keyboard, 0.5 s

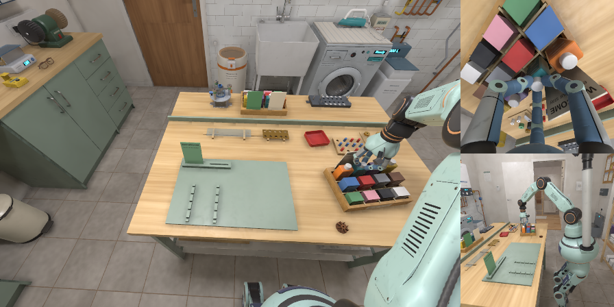R 516 574 403, 1 100 -1, -40 1 92, 16, tips 0 -16 145, 14 8 145, -14 8 146. Base. Camera 683, 0 78 62, 100 0 0

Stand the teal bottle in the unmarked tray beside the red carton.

> f1 z8 thumb 0 -12 4 index 14 8 6 middle -14 9 6
